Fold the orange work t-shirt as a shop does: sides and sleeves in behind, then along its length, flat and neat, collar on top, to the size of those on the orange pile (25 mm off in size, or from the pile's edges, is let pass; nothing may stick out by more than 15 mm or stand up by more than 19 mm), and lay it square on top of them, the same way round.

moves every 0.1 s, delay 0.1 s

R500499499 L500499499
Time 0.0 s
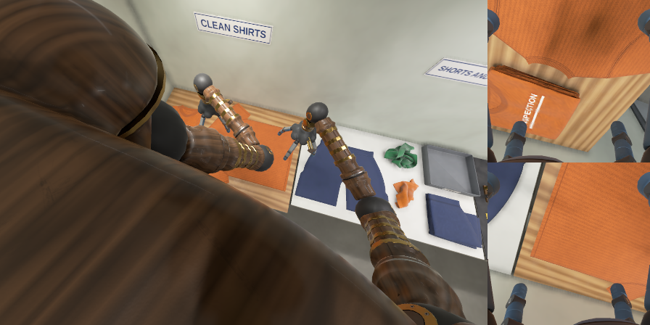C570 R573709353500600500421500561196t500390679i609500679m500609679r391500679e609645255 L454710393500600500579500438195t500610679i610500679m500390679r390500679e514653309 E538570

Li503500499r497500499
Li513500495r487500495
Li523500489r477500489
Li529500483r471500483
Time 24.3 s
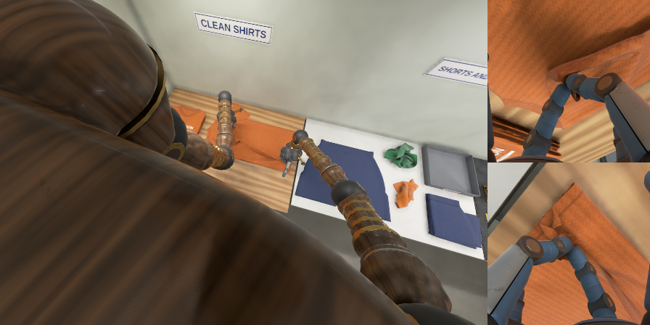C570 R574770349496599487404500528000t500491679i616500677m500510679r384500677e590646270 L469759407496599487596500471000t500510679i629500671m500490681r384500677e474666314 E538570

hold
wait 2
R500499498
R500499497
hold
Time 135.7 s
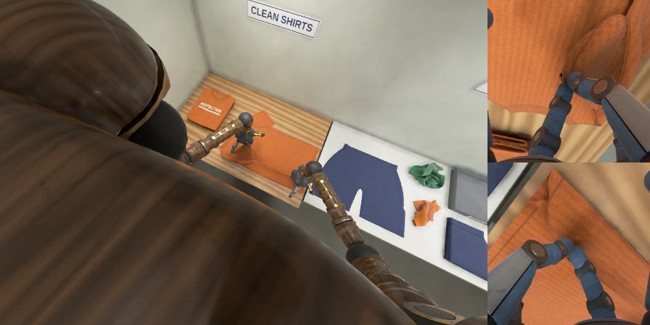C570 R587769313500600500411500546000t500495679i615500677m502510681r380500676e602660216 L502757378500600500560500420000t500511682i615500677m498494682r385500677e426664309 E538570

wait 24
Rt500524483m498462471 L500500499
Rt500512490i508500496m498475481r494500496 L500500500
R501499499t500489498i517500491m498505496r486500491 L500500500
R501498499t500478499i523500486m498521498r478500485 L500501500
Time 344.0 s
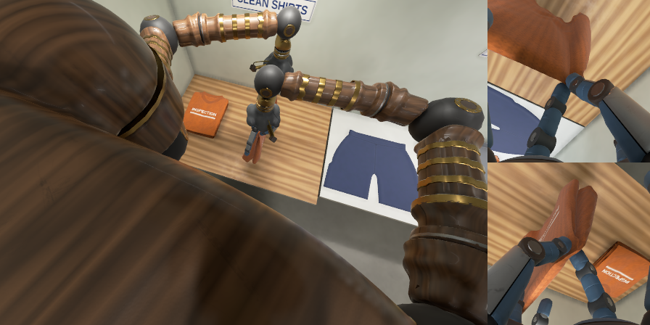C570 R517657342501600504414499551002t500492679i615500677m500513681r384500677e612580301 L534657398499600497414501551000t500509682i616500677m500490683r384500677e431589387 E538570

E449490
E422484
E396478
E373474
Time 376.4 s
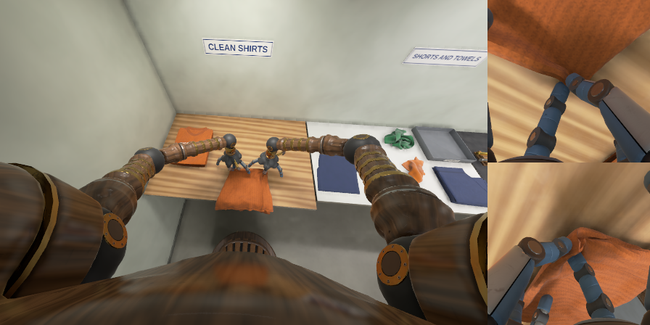C560 R536752379495600493469491405002t500492679i615500677m496513681r384500677e600617328 L480753385502600492468493405000t500508682i616500677m502490684r384500677e408635329 E505560

R501504511498500501500 L501504511498500500500
R501505510498500500500 L501505511498500500500
R501505510498500500500 L501506511498500501500
R501506509498500500500 L501506510498500501500
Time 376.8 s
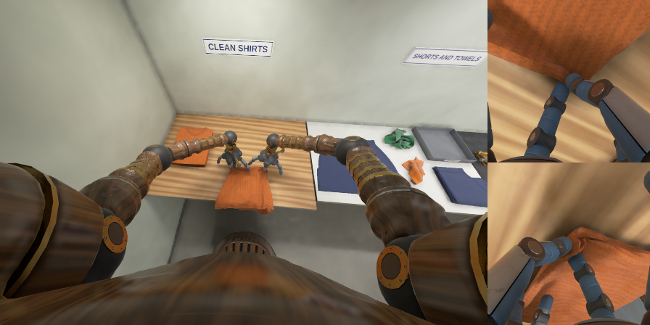C560 R537755384494599489469487406002t500492679i615500677m496513681r384500677e594620328 L480755390501599488468489406000t500508682i616500677m502490684r384500677e415635332 E505560

R501506509 L501505509
R501506508499500500500 L501506507499500500500
R501505507499500500500 L500505506499500501500
R500504505499501501500 L500504505499500501500
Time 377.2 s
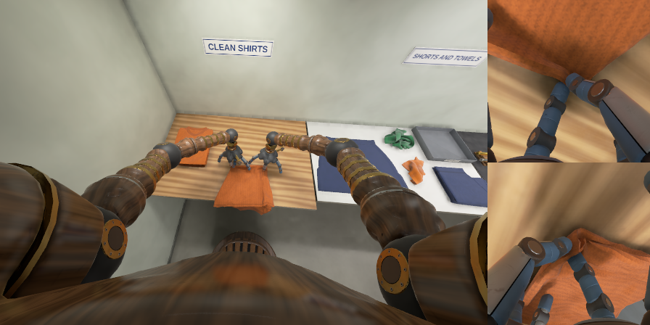C560 R537758389494599486469484406002t500492679i615500677m496513681r384500677e586623329 L481758394501599485468486406000t500508682i616500677m502490684r384500677e424634334 E505560

R500503505 L500503505
R501502503500500500500 L500502503499500500500
hold
L500499499
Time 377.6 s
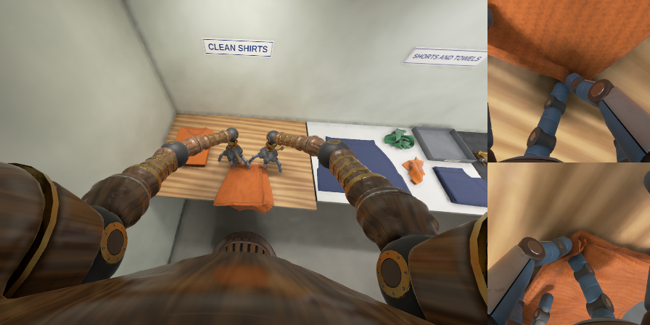C560 R537760391492598484469482407002t500492679i615500677m496513681r384500677e580626329 L481760397500598483468484407000t500508682i616500677m502490684r384500677e431634336 E505560

R500499498500500500500
hold
hold
R500499499
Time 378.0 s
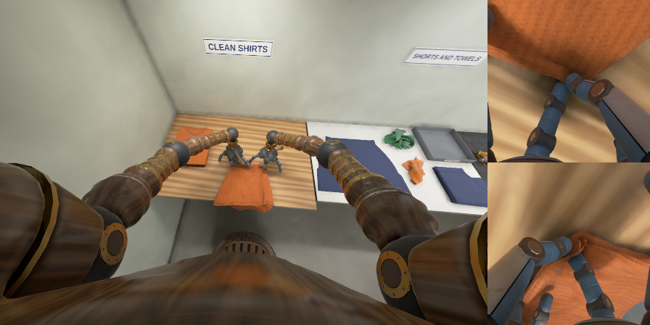C560 R537760391493598484469482407002t500492679i615500677m496513681r384500677e580626329 L481760397500598483468484407000t500508682i616500677m502490684r384500677e432634336 E505560

hold
L499499499
hold
L500498499
L500498499
hold
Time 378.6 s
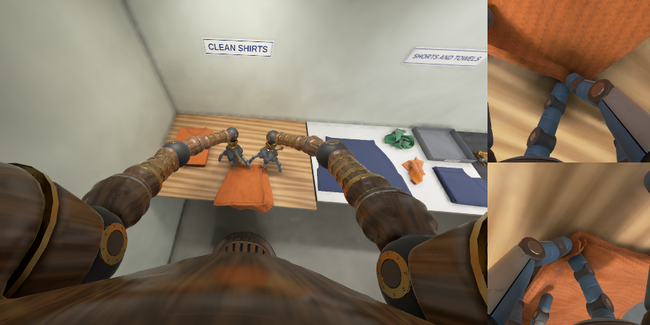C560 R537760391493598484469482407002t500492679i615500677m496513681r384500677e580626329 L481760397500598483468484407000t500508682i616500677m502490684r384500677e432634336 E505560

hold
Rt500523484i502500499m504464473r498500499 Lt500472482i502500499m498541471r498500499
Rt500509492i513500493m504480485r487500493 Lt500488490i513500493m498522484r488500494
R500498499t500491498i521500488m504502495r475500485 Lt500508497i517500491m498497493r477500487
Rt500485500i522500487m504512499 Lt500515499i521500487m498488495
Rt500484501i518500487m503514500r484500488 Lt500520501i516500489m498482498r485500489
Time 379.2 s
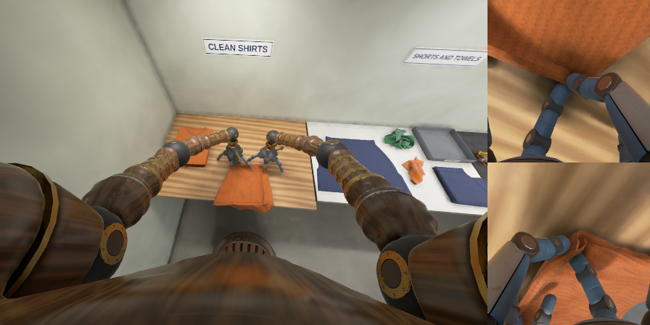C560 R537760392493598484469482407008t500486678i631500669m499514677r366500667e580626329 L481760397500598483468484407002t500512679i630500670m501490679r368500668e432634336 E505560

Rt500489501i511500491r491500493 Lt500511500i512500490m500484501r489500491
Rt500497500m500504501 Lt500503499i507500493m500493501
Rt500501500 Lt500498499i504500496m500499501r496500497
Li503500497
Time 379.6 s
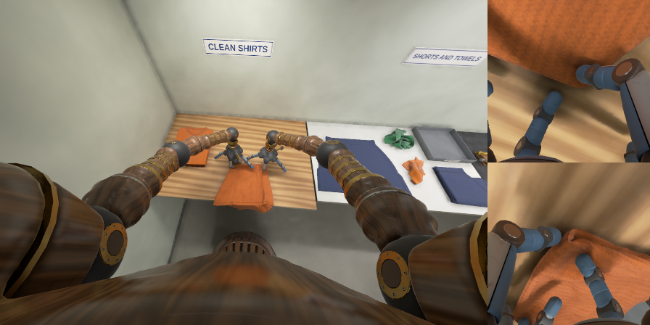C560 R537760391493598484469482407033t500474679i645500658m501526679r355500658e580626329 L481760397500599483468484407032t500526679i641500662m500474678r355500658e432634336 E505560

L499498499i503500497m500501500
R500498499m500499500
L500498499i503500497
Li503500497
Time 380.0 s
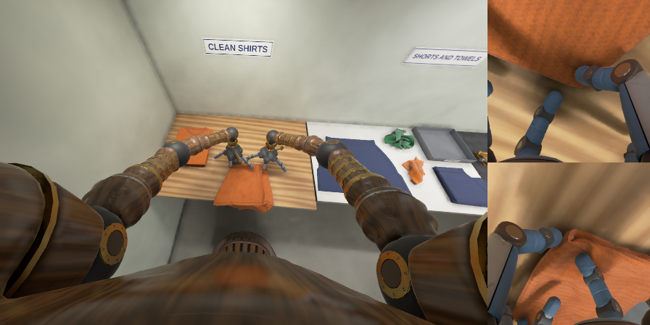C560 R537760392493598484469482407031t500475679i646500658m500525679r354500658e580626329 L481760397500599483468484407031t500525679i639500663m500475679r354500658e432634336 E505560

L500498499i503500497
R500498499
Li505500496
L499498498
Li506500495
Li505500496
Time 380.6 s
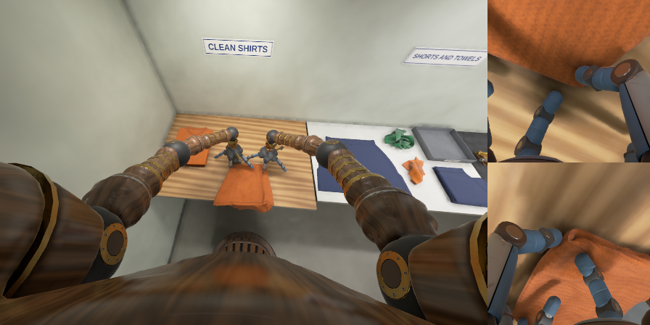C560 R537760392493598484469482407030t500475679i646500658m500525679r354500658e579626329 L481760398500599483468484407031t500525679i640500663m500475679r354500658e432634336 E505560

Li505500496
hold
hold
Li502500498
R500498499 L500498498
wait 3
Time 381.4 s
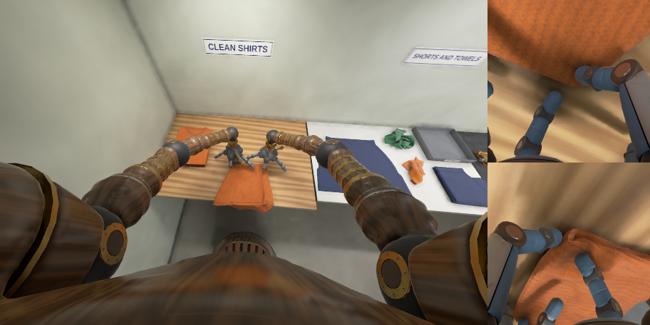C560 R537760392493598484469482407030t500475679i646500658m500525679r354500658e579626329 L481760398500599483468484407031t500525679i644500659m500475679r354500658e432634336 E505560

R500494499 L500494499
R500490500e500493504 L500489500501500500500
R501486500501500500500e505490505 L500486500e493493505
R501483500502500499500 L500484500502500499500
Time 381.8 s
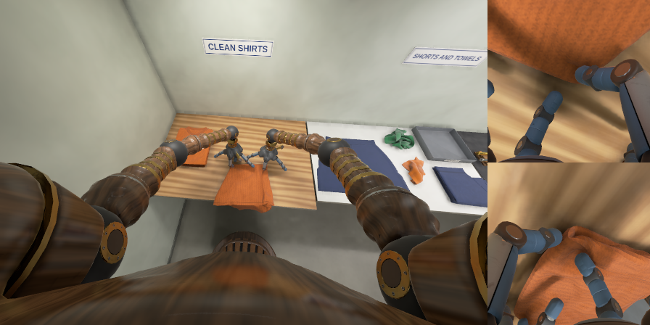C560 R537757392493598484469482407030t500475679i646500658m500525679r354500658e581624330 L481757398500599484468484406031t500525679i644500659m500475679r354500658e429633336 E505560

R500481500502500499500 L500480501
R500479500502500500500 L500479499502500500500
R500478498502500500500 L500478498502500500500
R500476497502500500500 L499477497502500499500
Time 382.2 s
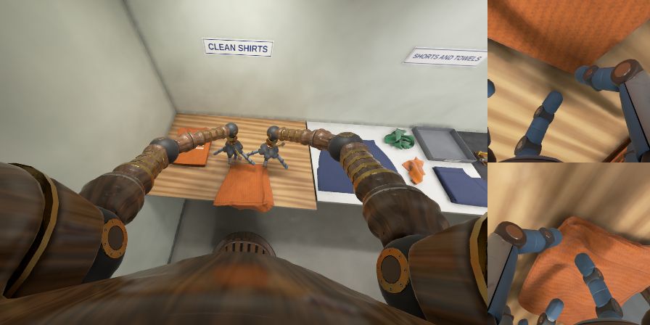C560 R538749393494599487468486406030t500475679i646500658m500525679r354500658e589618331 L481749398500599487468488406031t500525679i644500659m500475679r354500658e421630337 E505560

R500476494502500500500e514485504 L499476495502500499500
R500477491502500499500 L498477491502500500500
R500478488502500499500 L498478487502500499500e480493498
R499478485502500500500 L498479485502500499500
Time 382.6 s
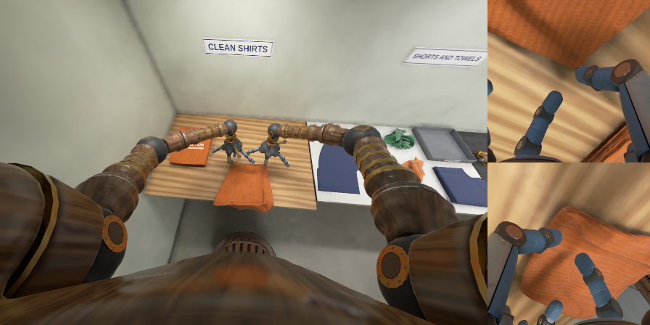C560 R537739390495599491468490406030t500475679i646500658m500525679r354500658e598610332 L481739396501600491468492406031t500525679i644500659m500475679r354500658e411628336 E505560

R500478483503500500500 L497479483502500499500
R500481479 L498481480502500500500
R500482479502500500500e514487499 L497482480502500500500
R500483480502500500500 L497483480502500500500
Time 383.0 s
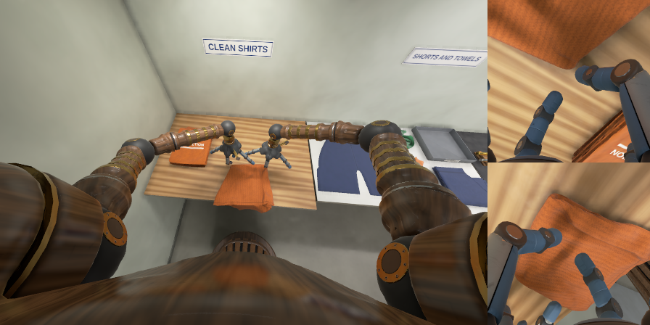C560 R537731383495600495468494405030t500475679i646500658m500525679r354500658e608603331 L480730389502600495468496405031t500525679i644500659m500475679r354500658e400627333 E505560

R500485480502499499500 L497485481502500499500
R499487481 L497487481502500499500e486497495
R499488482501500500500 L497488482
R500490484501500500500 L498489485501500500500
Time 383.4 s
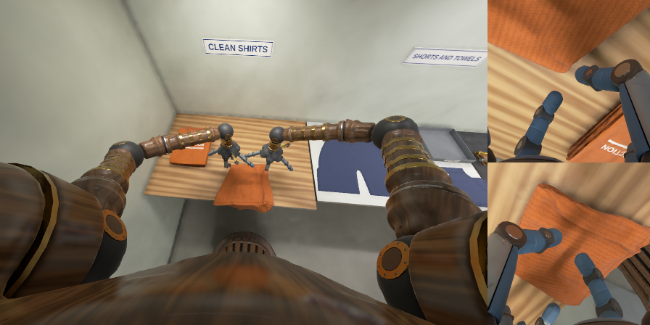C560 R537724375496600499469498405030t500475679i646500658m500525679r354500658e614598330 L478724381503600499468500405031t500525679i644500659m500475679r354500658e391626329 E505560

R500492487501500500500 L499492487
R500493490 L499493490500500500500
R500496493 L499496494
hold
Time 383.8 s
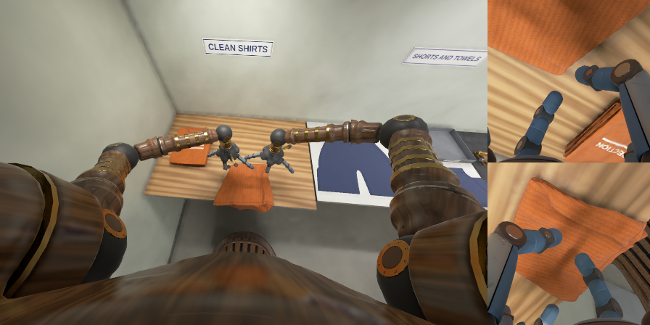C560 R537721371496600501468499405030t500475679i646500658m500525679r354500658e618595328 L477721377503600500468501405031t500525679i644500659m500475679r354500658e387625327 E505560

R499499499
hold
hold
hold
R500500499
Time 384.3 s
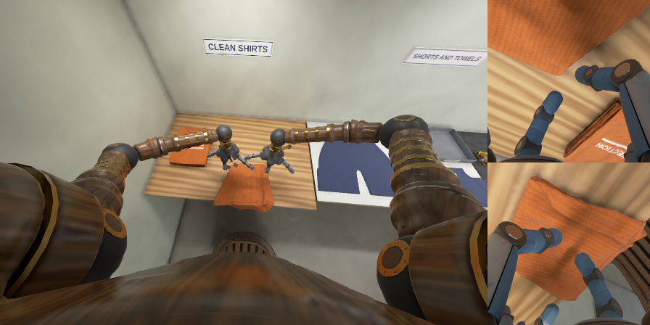C560 R537721370496600500469499405030t500475679i646500658m500525679r354500658e618595328 L477721376503600499468500405031t500525679i644500659m500475679r354500658e387625327 E505560

hold
L500499499
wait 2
R499501493501500499500 L499501494501500500500
R498502487502500499500 L498502487502500500500
R497503482503500500500e501501499 L497503482503500499500
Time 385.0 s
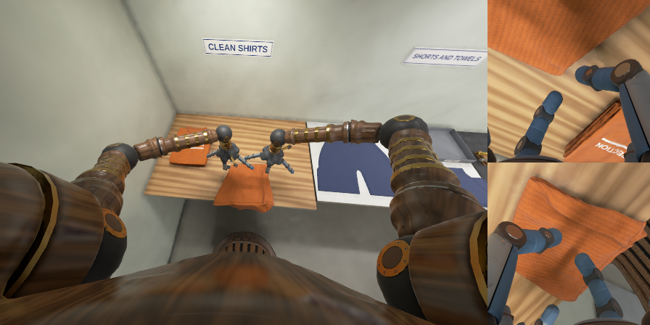C560 R537721370496600501469499405030t500475679i646500658m500525679r354500658e618595328 L477721375503600500468501405031t500525679i644500659m500475679r354500658e386625326 E505560

R497504480503500500500e501503498 L496504479503500499500
R496506476503500499500 L495506476503500500500
R495507473503500499500 L495507474503500500500
R495508470504500499500 L495508471504500499500e487506483
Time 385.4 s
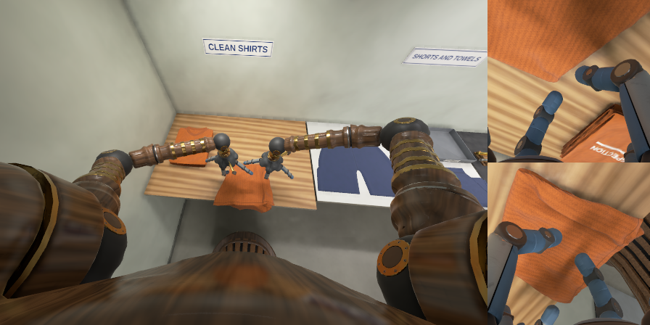C560 R535723362497600505469504405030t500475679i646500658m500525679r354500658e620597327 L476723367504600504468505405031t500525679i644500659m500475679r354500658e381628320 E505560

R495508469504500499500 L495508468504500499500
R494508466504500499500 L494508467504500499500
R494508465505500499500 L494508466504500499500
R495509465505500499500 L494508465504500499500
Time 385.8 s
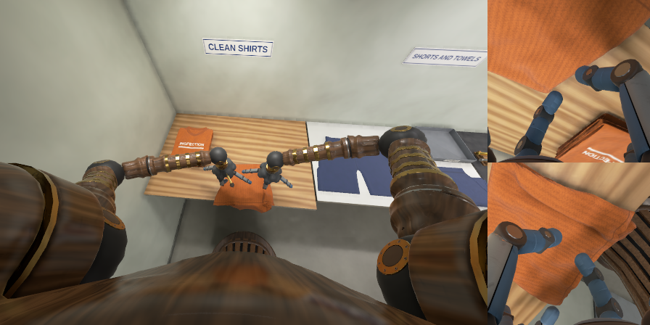C560 R533727348498599511469510406030t500475679i646500658m500525679r354500658e621603323 L473727354506599511468512406031t500525679i644500659m500475679r354500658e375631311 E505560

R494509466504500499500 L494509465504500499500
R494509467504500499500 L494509467504500500500e490503482
R495509468504500499500 L494509468504500500500e491502484
R495508470504500499500 L494508470504500500500
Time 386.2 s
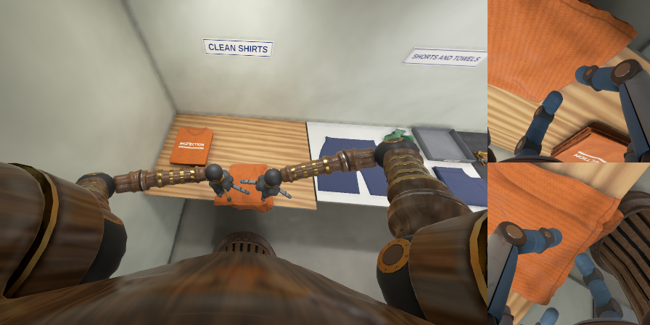C560 R530731334500598518469517407030t500475679i646500658m500525679r354500658e621611319 L471731340507598517469519407031t500525679i644500659m500475679r354500658e369634301 E505560

R495507472504500499500 L496507472503500499500
R496506475503500499500 L496506476503500499500
R497505478502501500500 L496505478503500500500
R497504482502501500500 L497504482502501500500
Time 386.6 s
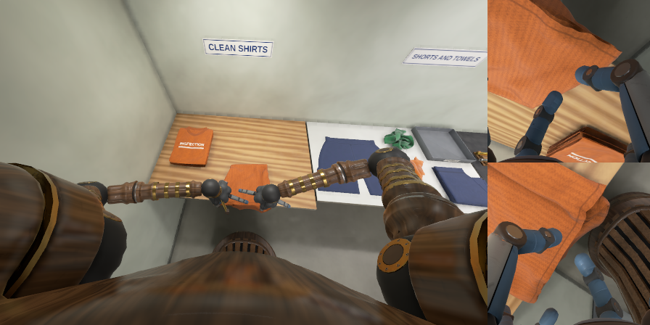C560 R528735323501597523469522408030t500475679i646500658m500525679r354500658e619619315 L468734329509597523469525408031t500525679i644500659m500475679r354500658e365635294 E505560

R498504486502500499500 L499503486
R499502492 L499501492500500500500
L500500497
hold
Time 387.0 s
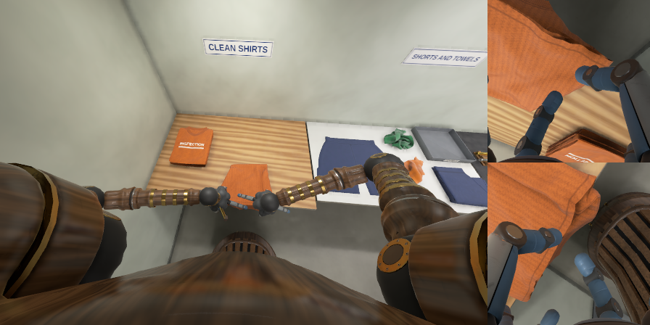C560 R527736317502597526469525408030t500475679i646500658m500525679r354500658e618623314 L467736323509596525468527409030t500525679i644500659m500475679r354500658e364635290 E505560

hold
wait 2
L500500499
L500500500
hold
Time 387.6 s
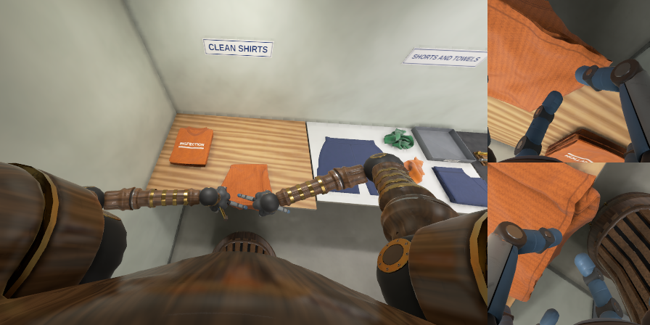C560 R527736317502597526469525408030t500475679i646500658m500525679r354500658e618623314 L467736323509596525468526409031t500525679i644500659m500475679r354500658e364635290 E505560

hold
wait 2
R501499499
Re502502501 Le499503502
Re503504501 Le498506502
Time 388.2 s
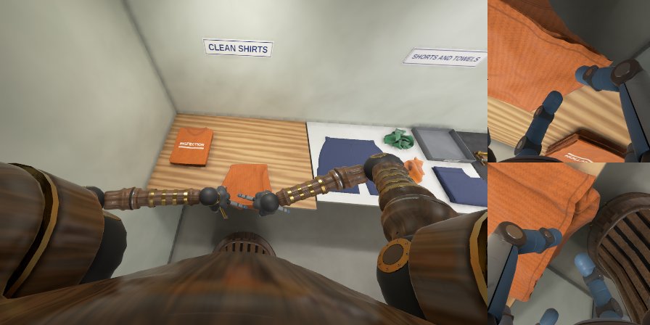C560 R527736317502597526469525408030t500475679i646500658m500525679r354500658e618623314 L467736323509596525468526409030t500525679i644500659m500475679r354500658e364635290 E505560

R500499499e503505502 Le498508502
Re503505503 L500498499e497508502
Re503507503 Le497510503
Re504508503 Le497511503
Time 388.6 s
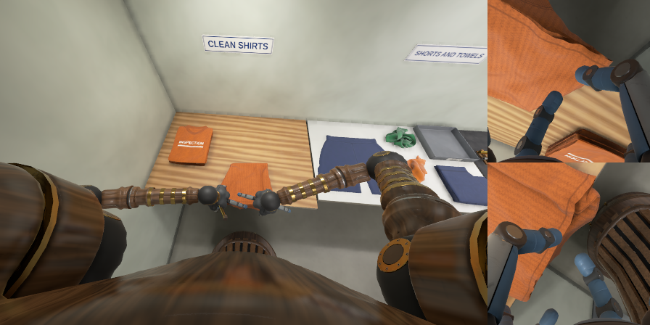C560 R527731317502597526469525408030t500475679i646500658m500525679r354500658e619620314 L467731323509596525468526409030t500525679i644500659m500475679r354500658e363633291 E505560

Re504508503 Le497512503
Re504509504 Le497513503
Re504510504 Le497515503
Re504510504 Le497515504
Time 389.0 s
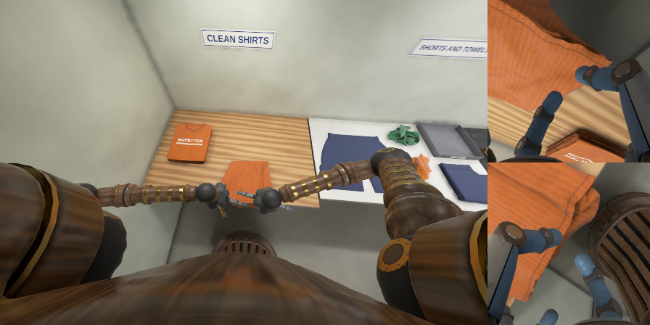C560 R527723317502597526469525408030t500475679i646500658m500525679r354500658e621617316 L467723323509596525468526409030t500525679i644500659m500475679r354500658e361630292 E505560

Re503510504 Le498515504
R500499499e503510504 Le498515504
Re503510504 Le498515504
Re503511503 Le498515504
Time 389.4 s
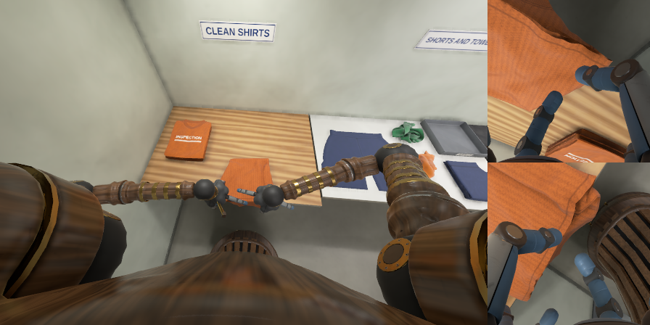C560 R527714317502597526469525408030t500475679i646500658m500525679r354500658e622613317 L467714323509596525468526409030t500525679i644500659m500475679r354500658e359628293 E505560

Re503511503 Le499516504
Re503510504 Le499516504
Re503510504 Le499516504
R500500499e503511503 Le499516504
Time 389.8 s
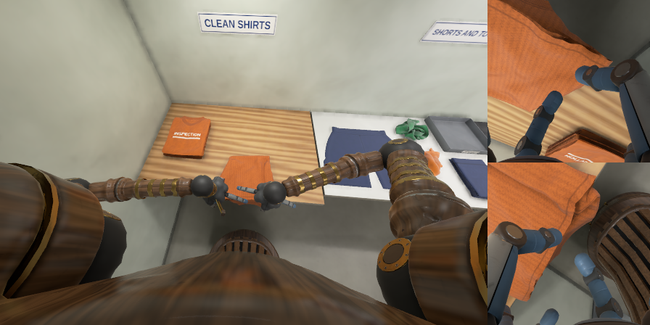C560 R527705317502597526469525408030t500475679i646500658m500525679r354500658e624609318 L467705323509596525468526409030t500525679i644500659m500475679r354500658e358626294 E505560

Re503511503 Le499516504
Re502510503 L501500499e500516504
Re502509503 Le500515504
Re502507503 Le500512504
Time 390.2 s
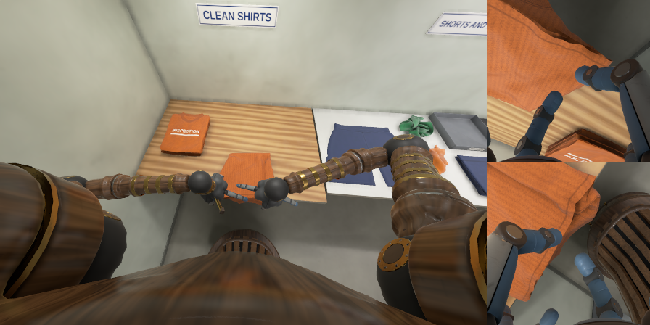C560 R527697317502597526469525408030t500475679i646500658m500525679r354500658e625605320 L467697323509596525468526409030t500525679i644500659m500475679r354500658e358625295 E505560

Re501505502 Le500509503
R501501499e501504501 Le501507503
Re501503501 L501501499
hold
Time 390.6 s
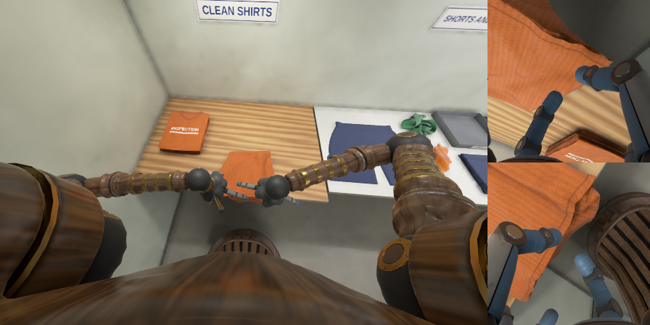C560 R527693317502597526469525408030t500475679i646500658m500525679r354500658e625604321 L467692323509596525468526409030t500525679i644500659m500475679r354500658e358624296 E505560

L500500499
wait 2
R500500499
hold
R500500500
R500500501 L501500501 B498500500
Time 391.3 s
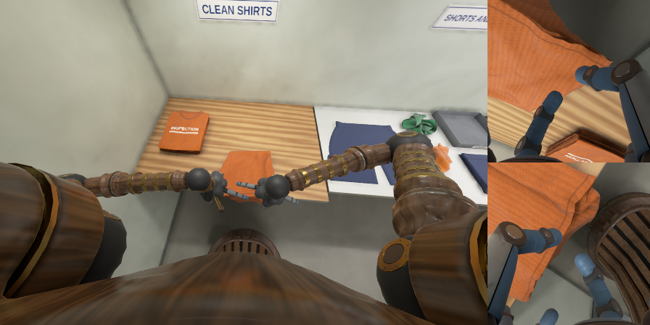C560 R527692317502597526469525408030t500475679i646500658m500525679r354500658e625604321 L467692323509596525468526409030t500525679i644500659m500475679r354500658e358624297 E505560

R501500504 L501500504 B495500500
R501499506 L501499506 B493500500
R501499507 L501499507 B491500500
R502500509 L501499510 B489500500
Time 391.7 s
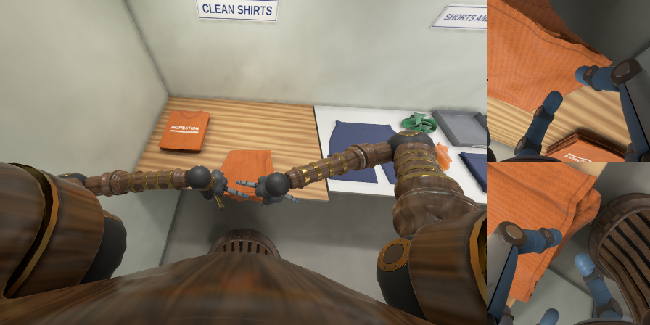C560 R527692320502597526469525408030t500475679i646500658m500525679r354500658e625603321 L467692325509597525468526409030t500525679i644500659m500475679r354500658e358624298 E505560

R502500511 L501500511 B487500500
R502499513 L502500513 B486500500
R502499514 L502499514 B485500500
R502500514 L502499513 B485500500
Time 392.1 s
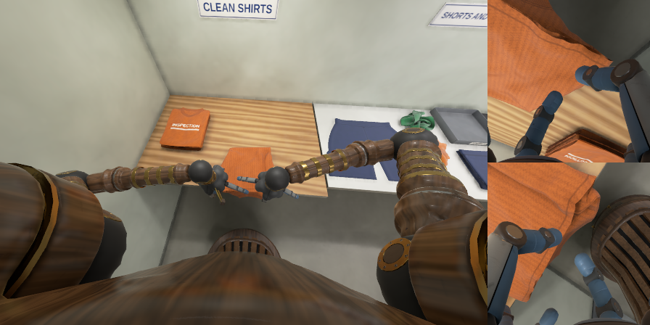C560 R528692325502597526469525408030t500475679i646500658m500525679r354500658e626600322 L468692331509597525468526409030t500525679i644500659m500475679r354500658e359624300 E505560

R501500514 L502500514501500500500 B485500500
R501499513 L502500513 B486500500
R502499513 L501499513 B486500500
R502500512 L501499512 B487500500
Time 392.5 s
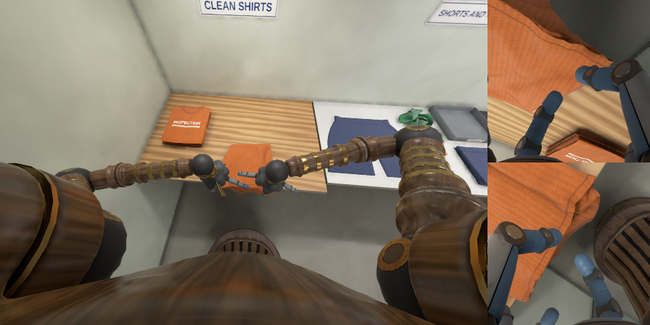C560 R528692332502597526469525408030t500475679i646500658m500525679r354500658e627598323 L469692338509596525468526409031t500525679i644500659m500475679r354500658e360624302 E505560

R501500509 L501499510 B489500500
R501500507 L501500507 B491500500
R501500506 L501500506 B493500500
R501499504 L501499504 B496500500
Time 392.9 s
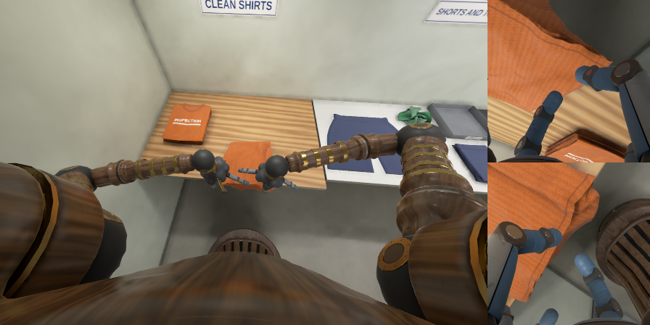C560 R529692336502597526469525408030t500475679i646500658m500525679r354500658e627596323 L469692342509596525468526409031t500525679i644500659m500475679r354500658e361624304 E505560

hold
R500500500
hold
hold
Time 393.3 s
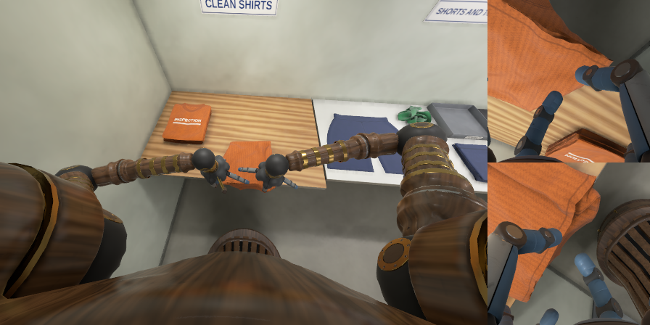C560 R529692337502597526469525408030t500475679i646500658m500525679r354500658e627596322 L469692343509596525468527409030t500525679i644500659m500475679r354500658e361624304 E505560

hold
R501501499t500496500m500504500 L499502499501500500500t500504500m500496500
R502504501t500491500m500510500 L498505499t500510500m500491500
R503506502499500499500t500489500m500512500 L498507499502500499500t500512500m500489500
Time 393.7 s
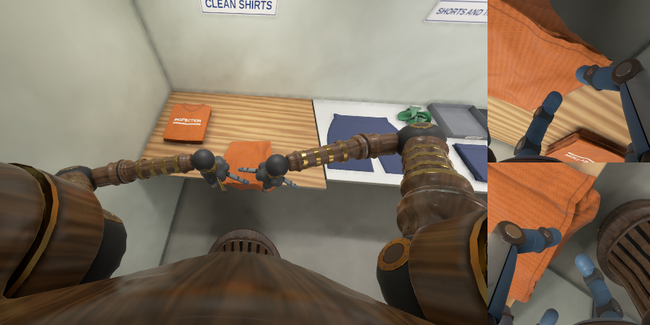C560 R529693337502597526469525408035t500472679i646500658m500527679r354500658e627596322 L469693343509596526468527409035t500527679i644500659m500473679r354500658e361624303 E505560

R503507502 L498509499503500499500t500508500
R503509502 L497511500503500499500
R503511502499500500500 L496513500503500499500
R504512502499500499500 L496515500504500499500
